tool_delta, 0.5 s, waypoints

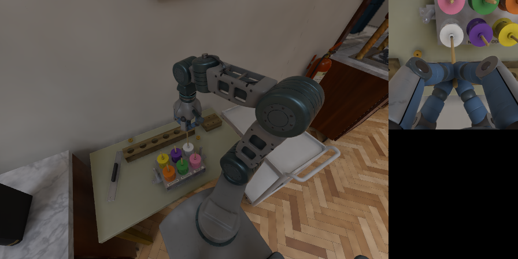R -31 486 437, -4 100 3, -96 -5 29, 0, tips 0 -7 156, 9 0 157, 0 12 157, -9 0 157. Base. Camera 755, 0 76 65, 100 0 0

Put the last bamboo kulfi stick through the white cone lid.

R501498548t500518488i468503475m500465472r533503474 B500500500
